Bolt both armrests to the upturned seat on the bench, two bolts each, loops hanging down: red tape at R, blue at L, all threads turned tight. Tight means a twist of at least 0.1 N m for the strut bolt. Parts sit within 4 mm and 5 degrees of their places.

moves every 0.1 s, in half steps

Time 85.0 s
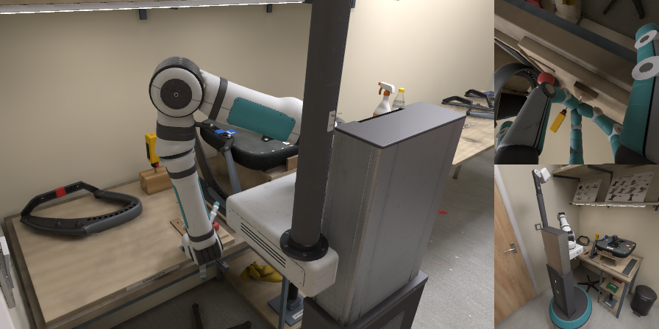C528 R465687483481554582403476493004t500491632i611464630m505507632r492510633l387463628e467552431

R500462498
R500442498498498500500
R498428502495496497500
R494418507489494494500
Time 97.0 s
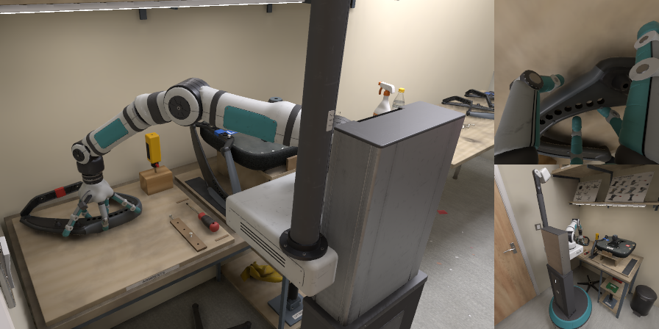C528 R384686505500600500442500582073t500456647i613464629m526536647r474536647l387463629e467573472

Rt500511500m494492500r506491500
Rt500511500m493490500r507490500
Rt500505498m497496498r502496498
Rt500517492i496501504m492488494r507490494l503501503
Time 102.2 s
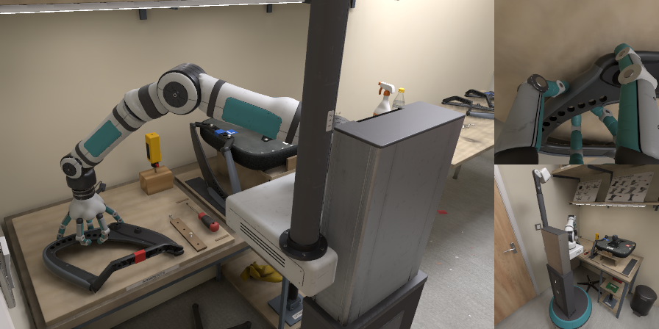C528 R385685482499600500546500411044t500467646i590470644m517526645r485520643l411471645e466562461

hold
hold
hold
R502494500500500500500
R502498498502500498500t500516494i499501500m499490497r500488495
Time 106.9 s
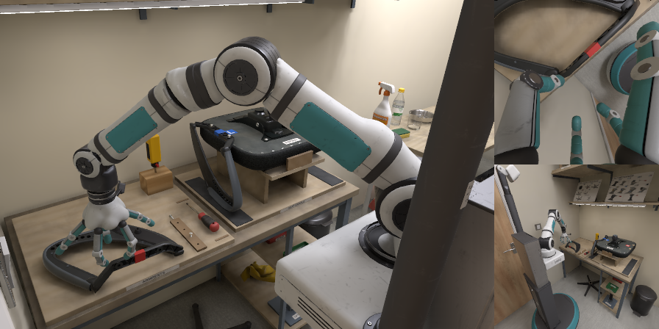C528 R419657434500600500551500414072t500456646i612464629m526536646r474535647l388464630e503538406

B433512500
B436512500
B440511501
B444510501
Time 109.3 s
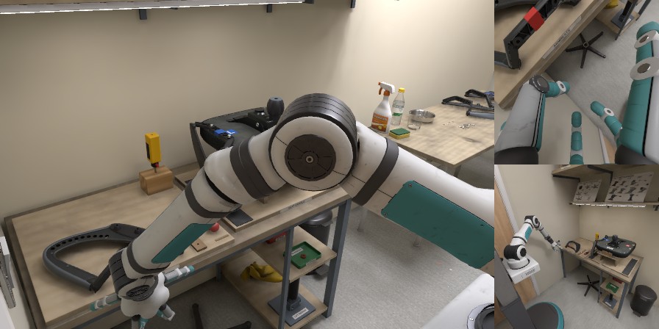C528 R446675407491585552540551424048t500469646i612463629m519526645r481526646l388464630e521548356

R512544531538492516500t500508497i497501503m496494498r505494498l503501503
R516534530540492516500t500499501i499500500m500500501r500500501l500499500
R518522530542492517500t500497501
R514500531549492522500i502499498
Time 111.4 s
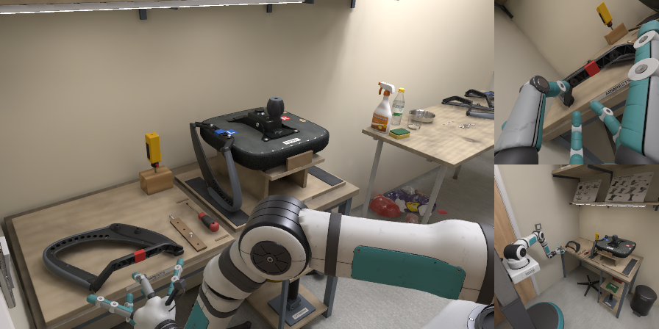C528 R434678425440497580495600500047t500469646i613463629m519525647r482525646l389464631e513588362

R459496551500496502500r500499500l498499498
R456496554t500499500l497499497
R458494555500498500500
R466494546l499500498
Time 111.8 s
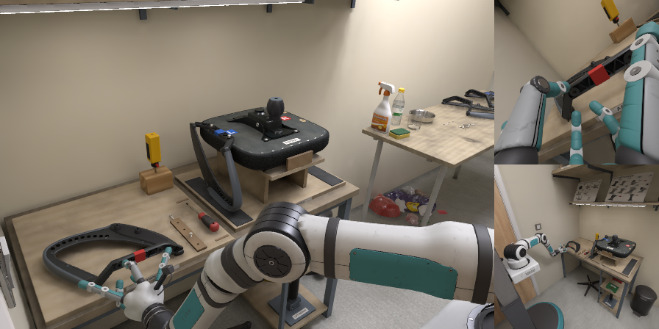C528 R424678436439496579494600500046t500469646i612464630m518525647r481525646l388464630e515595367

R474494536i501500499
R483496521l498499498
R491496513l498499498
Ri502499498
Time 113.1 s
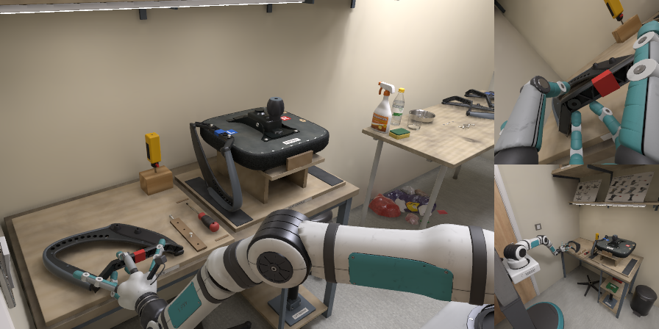C528 R419678442439496579494600500046t500469646i613463629m518525647r482525646l388463629e517600369

Rt500508500m495493500r505494500
Rt500510501m494491500r506491501
Rt500511500m494491499r507491500
Rt500505497i498500502m496495497r503496497l501501501
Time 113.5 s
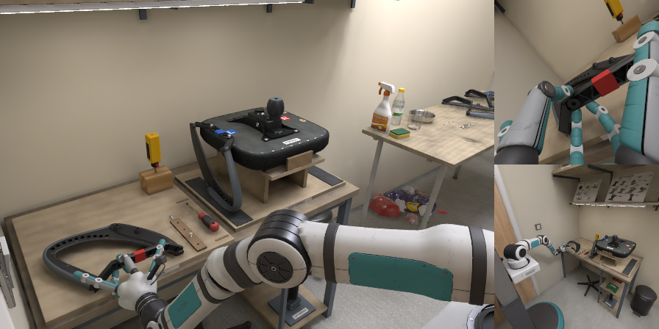C528 R419678442439496579494600500029t500479647i613463629m513518648r486519648l387463629e517600369

Rt500513490i496501504m491488491r508489491l506502505
Rt500523482i494502505m486480484r513481484
Rt500524482i493502506m486480484r513480485l506502505
Rt500525483i494502505m487478485r512479486l506502505
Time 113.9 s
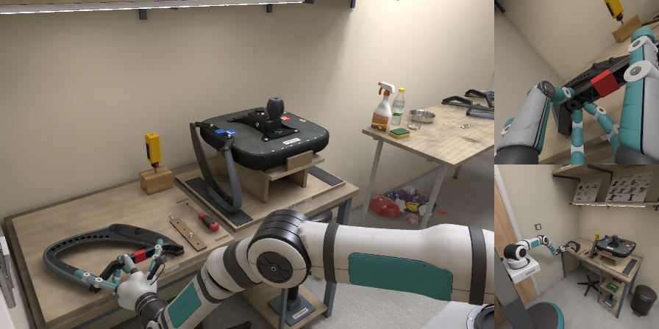C528 R419678443439496579494600500023t500481644i607465634m510517645r490517644l393465634e516600369

Ri494502505l506502505
Ri494502505m489478485l506502504
Ri494502504r511479486l506502504
Ri497501502m489477485r510479486l507502504
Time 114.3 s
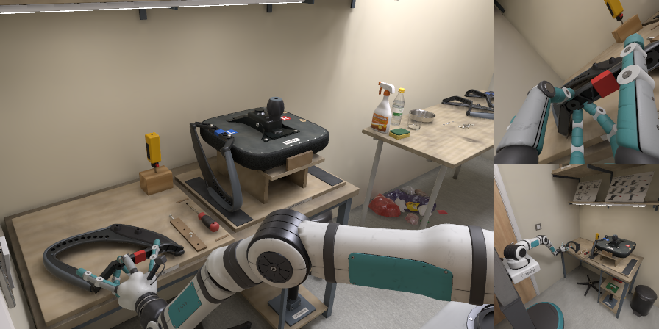C528 R419678442439496579494600500023t500482643i601467639m510517645r490517644l400468639e516599369

Rl507502504
Rr510478486l507502504
Rm490477485l507502504
hold
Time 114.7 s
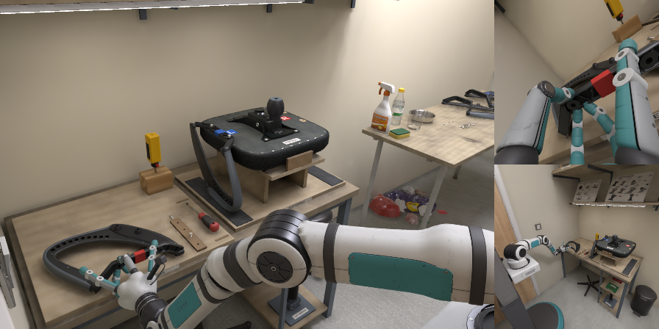C528 R419678442439496579494600500023t500481644i597468642m510517645r490517644l406470643e516599369

hold
R502482500
R502468500498500500500m490477485r508478487
R502446500495500497500
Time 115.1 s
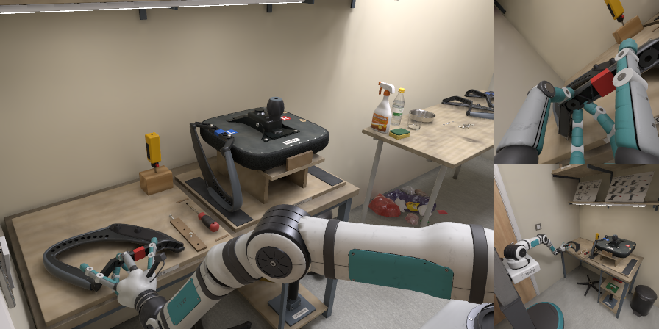C528 R419675443439497579494600499023t500481644i597468642m511516645r490517644l410471645e516596369

R502428498489500492500
R502414498481500484500
R504414501474500478500t500527481m491479486r507479488
R506414499470502478500
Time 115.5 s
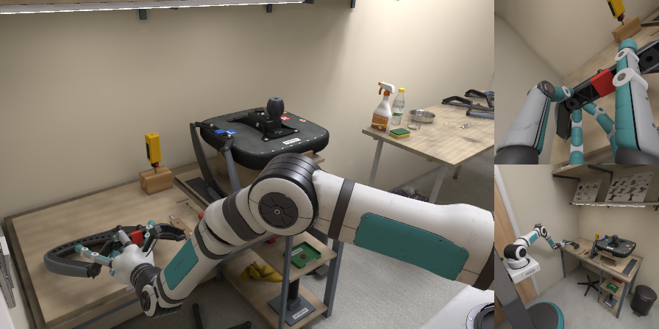C528 R419659442439515578506599485022t500479645i597468642m510515644r489515644l410471645e517570369

R511422496468502475500t500528480m492479487r507481488
R514428493468500475500
R516432493468500475500m493479488r507481489
R514442493474500478500
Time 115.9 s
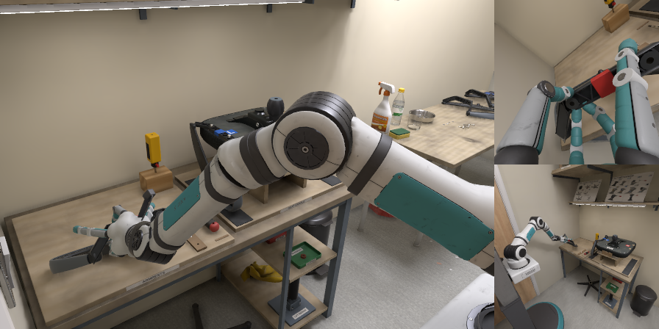C528 R422647441444541572522591464022t500479645i597468642m510515644r489515644l411471645e525547367

R512456490479500483500
R514466491484500487500
R514468493486500489500t500529479m494479488r506481489
R516468493484500489500
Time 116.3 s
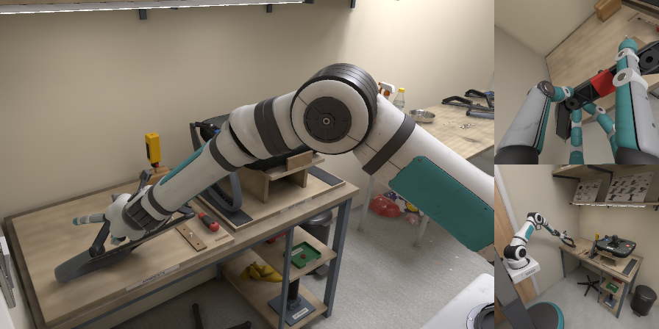C528 R424639439451561563534579449022t500479645i597468642m510515644r489515644l411471645e530539366

R516468493484500489500
R514468491486500487500m495478488r505480489
R517468487484500487500
R522466484480500486500
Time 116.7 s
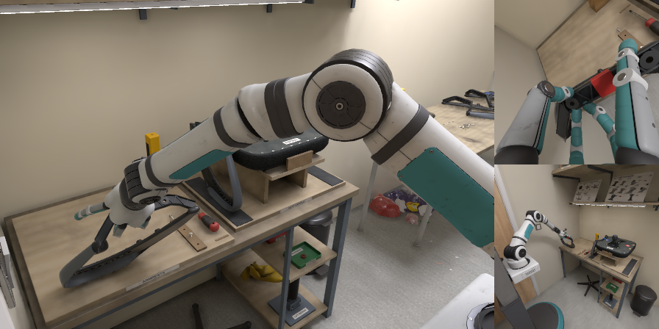C528 R427634437457571556540570441022t500479645i597468642m510515644r489515644l411471645e533534366

R528466481481500484500
R529466479481500484500
R527468479479500483500t500530478m495478488r504480489
R529466479477502483500
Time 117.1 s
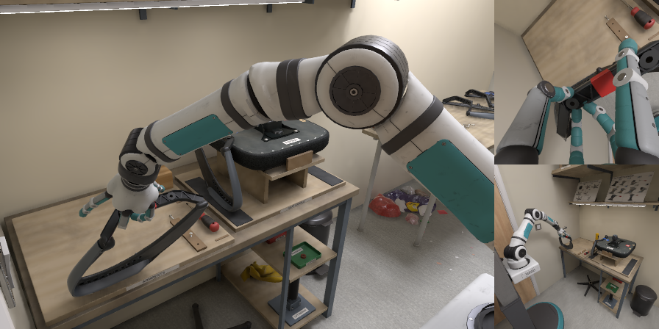C528 R433627432468585542548553430022t500479645i597468642m511515644r489515644l411471645e536530366

R554458474470516478500
R582446470461532472500
R594450478462550476500
R593464492471566484500m495476486
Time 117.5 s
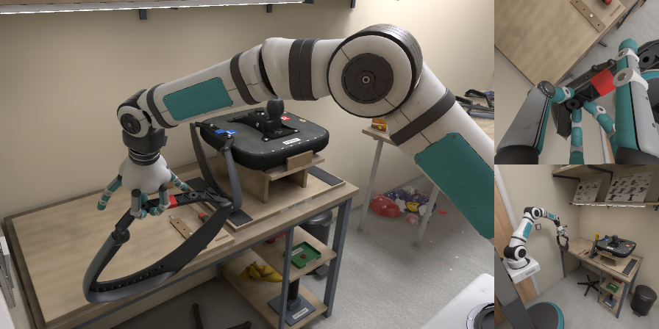C528 R445619427487596525542528414023t500480645i597468642m511516645r489516645l411471645e540526366

R587476505479574492500
R582482510487574495500
R580486516490576498500t500527481m496476486r504478488
R578488518492576500500
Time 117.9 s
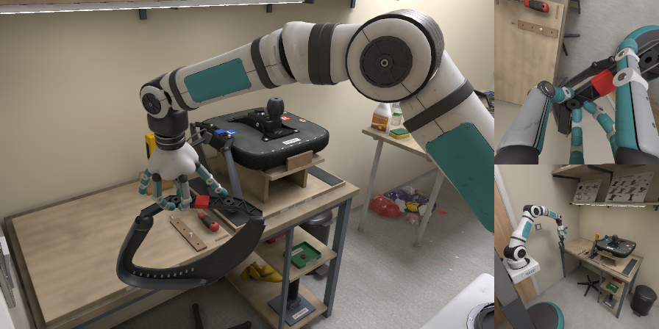C528 R465615428503599512484513402023t500481644i597468642m511516646r489516645l411471645e546522368

R578488520494576501500t500528480
R577490522493576503500
R576490526495574503500
R578488528497574504500
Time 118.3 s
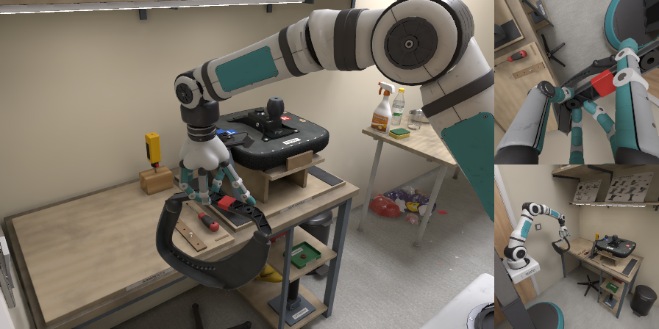C528 R482614432506600505433508426023t500481644i597468642m511516646r489516646l411471645e554517370

R578488528499576504500
R580490530501576504500t500527480r503477487
R581490535503574505500
R580490537503574505500
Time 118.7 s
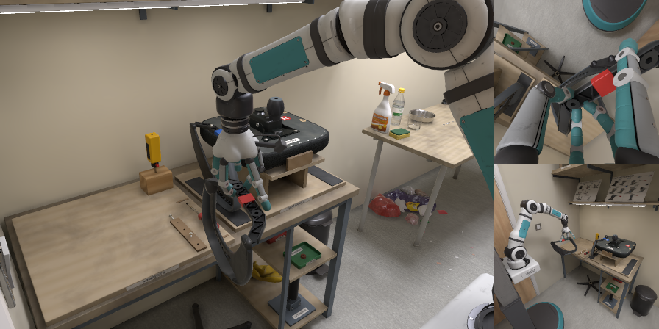C528 R498613439505600503404505474023t500481644i597468642m511516646r489516645l411471645e563513370

R580490539504574503500
R580490539504574503500t500526481m496475485
R584490540504574503500
R588490540504576501500
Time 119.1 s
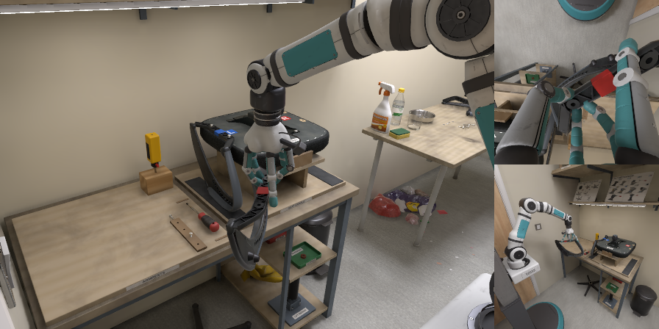C528 R516612448504600503404503529023t500481644i597468642m511516646r489516645l411471645e571510371

R592492539504576501500
R594492540506574501500
R597494536505574503500
R599494534505574503500
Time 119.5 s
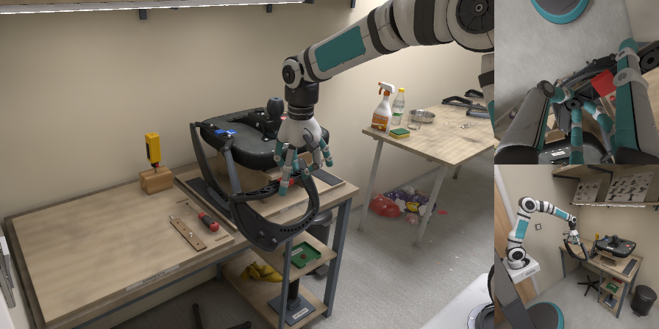C528 R536611456505600503436501577023t500481644i597468642m511516646r489516645l411471645e578508372

R603492533506574501500
R605492534506574501500
R605494534508574502500
R608496532508574502500t500526482m497475485r502477487
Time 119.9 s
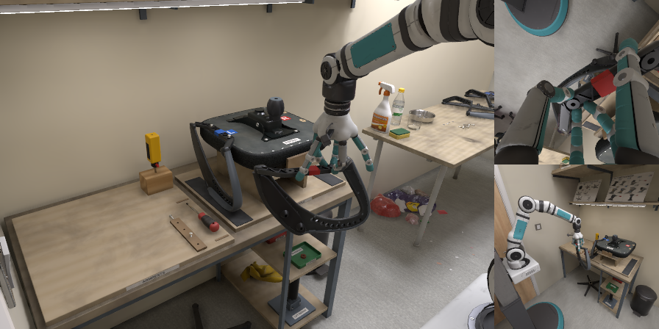C528 R556611463506600504480498598023t500481644i597468642m511516646r489516646l411471645e585507373

R610494531506574501500
R612494529506576501500
R612494529508576502500
R611494529508572502500
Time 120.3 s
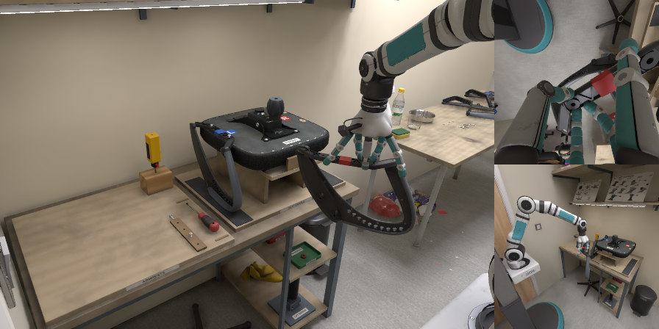C528 R583611470506600504543494590023t500481644i597468642m511516646r488516646l411471645e592507375

R601494525506564501500
R586496520506556501500
R565496513504544501500
R547494510504530499500
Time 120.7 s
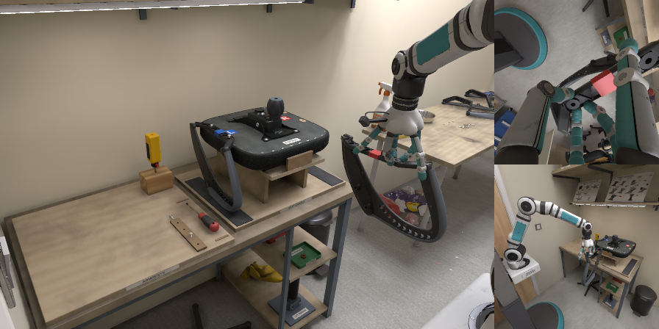C528 R602611475506600504577493564023t500481644i597468642m511516646r488516645l411471645e598509378

R525494505502516498500
hold
hold
Rt500525483m498474485r501476487
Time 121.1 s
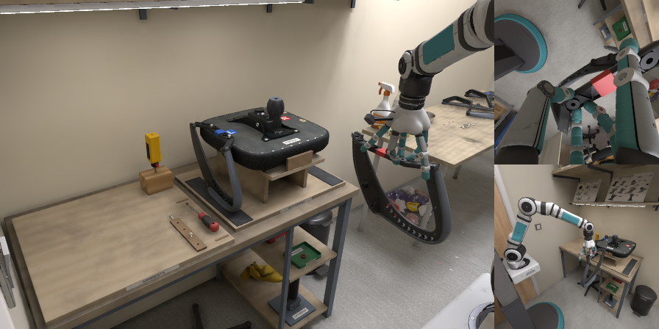C528 R605611476506600504581492558023t500481644i598468642m511516646r488516646l411471645e599509379

R500494498502500498500
hold
B501499500
B505497500
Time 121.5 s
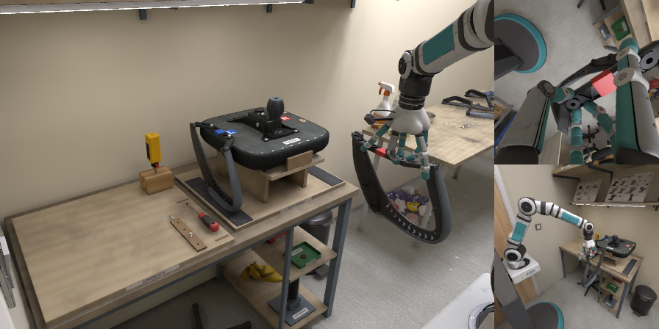C528 R605611476507600505581492558023t500481644i598468642m511516646r488516646l411471645e599509379

B511492500
B517487500
B523483500
B528480500
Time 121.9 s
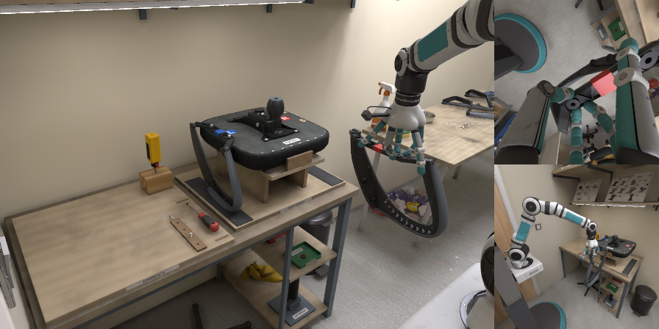C528 R605611484507600505581492558023t500481644i598468641m511516646r488516645l411471645e599509387

R500496500 B533476500
B538472500
B542469500
B545467500
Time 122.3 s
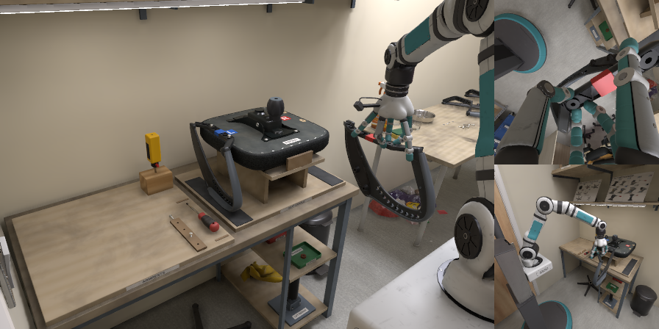C528 R605611501507600505581492558023t500481644i598468641m511516646r488516645l411471645e599509407

B548464500
B551462500
B554461500
B555460499
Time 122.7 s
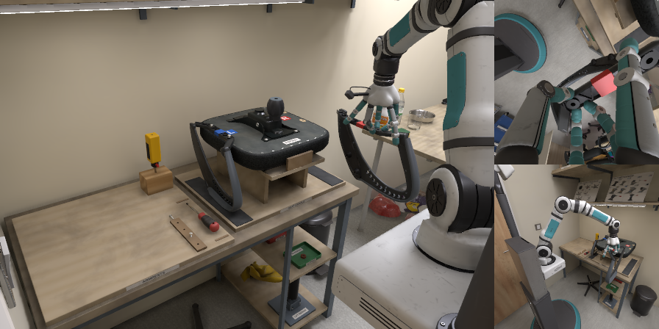C528 R605611532507600505581492558023t500481644i598468641m511516646r488516645l411471645e599509435

B555459499
B555459500
R503494496502500498500 B555460500
R501494496 B553461500
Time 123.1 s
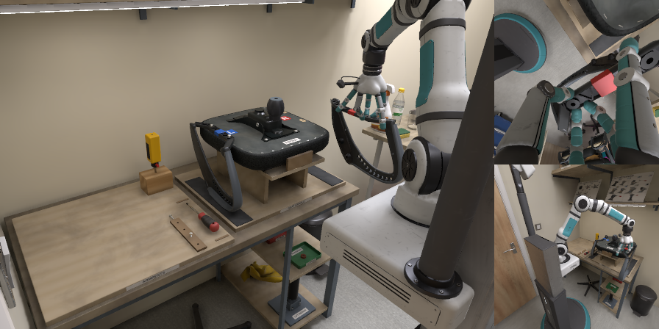C528 R606611562507600505581492558023t500481644i598468641m511516646r488516646l411471645e599509465

B551462500
Rt500525484m498473484r500476487 B549464500
B546467500
B542469500
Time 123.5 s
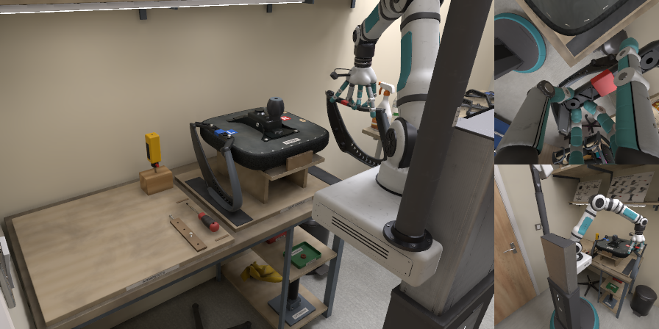C528 R606611589507600505581492558023t500480644i598468641m512515646r488516645l411471645e599509491

B538472500
B533475500
B528479500
B523483500
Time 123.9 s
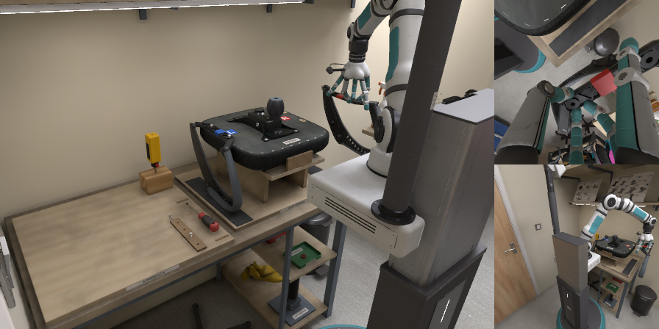C528 R606611607507600505581492558023t500480644i598468641m512515646r488516645l411471645e599509509

B517488500
B511492500
B505496500
hold
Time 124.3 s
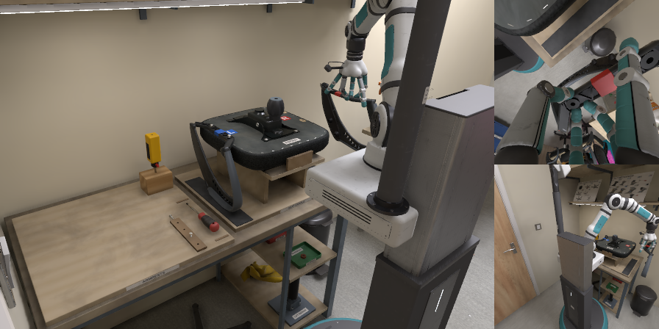C528 R606611614507600505581491558023t500480644i598468641m512515646r488516645l411471645e599509516

hold
hold
hold
R485498501
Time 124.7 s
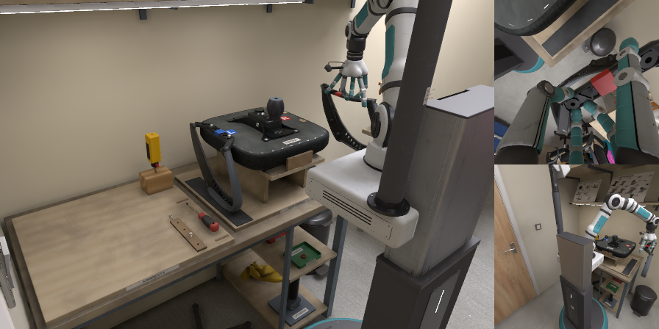C528 R606611613507600505581491558023t500480644i598468641m512515646r488516645l411471645e599509516

R467498499
R449500500
R434504501502502498500
R422508502
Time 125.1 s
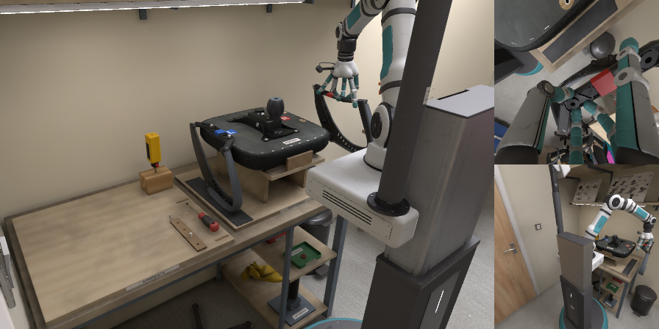C528 R596612614507600505581491557023t500480644i598468641m512515646r488516645l411471645e596510517

R416510503
R414514503502500498500
R416518501
R427518499
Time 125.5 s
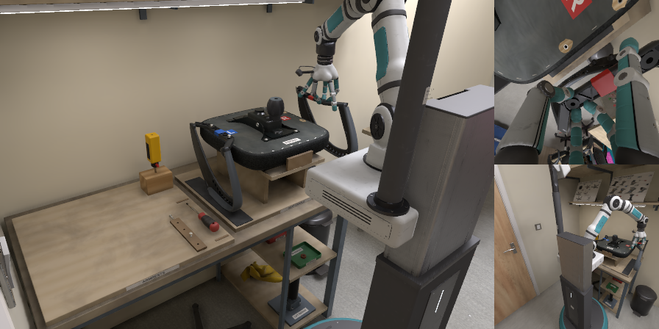C528 R577616616508600506582490557023t500480644i598468641m512515646r488516645l411471645e589512520

R439518498
R456514497
R470512496t500525484m499473484r500476487
R480506496
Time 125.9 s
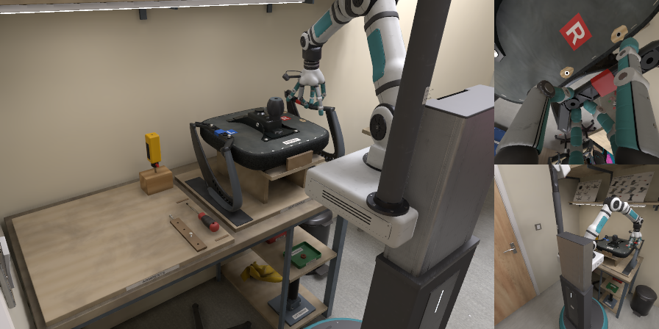C528 R566621616508600506582490557023t500480644i598468641m512515646r488516645l411471645e585514523

R488502498
R495500497
hold
hold
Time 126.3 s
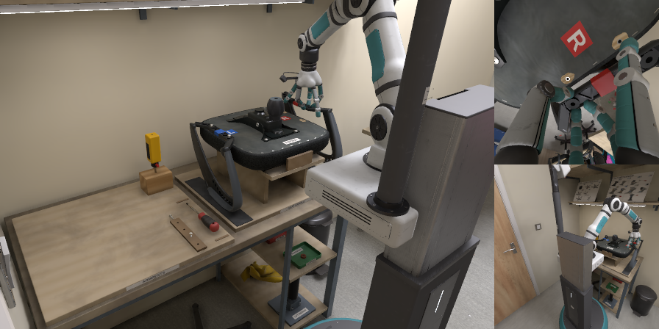C528 R564622615508600506582490557023t500480644i598468641m512515646r488516645l411471645e584515523

R502494498500502498500
hold
hold
hold
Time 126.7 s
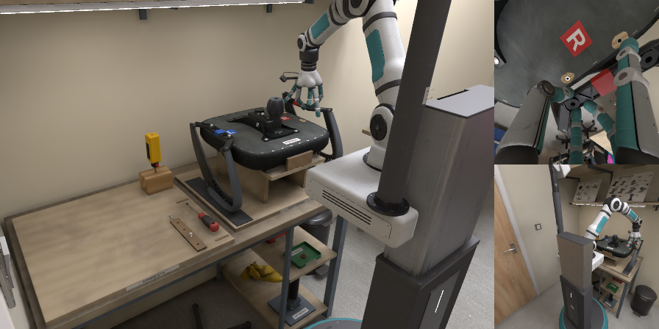C528 R564622615508600505582490556023t500480644i598468641m512515646r488516645l411471645e584515523

hold
R501496496
hold
hold
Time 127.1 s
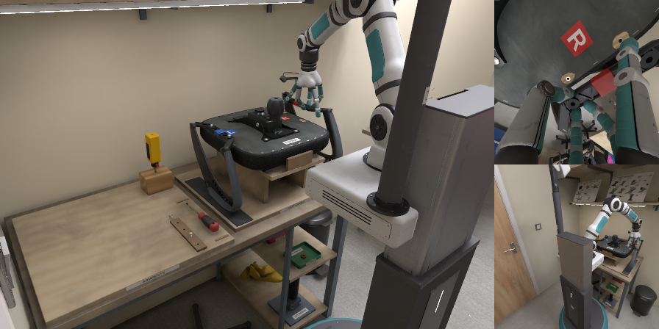C528 R564622615508600505582490556023t500480644i598468641m512515646r488516645l411471645e584515523

hold
R509508496502500498500
R516520493
R516530491502500498500
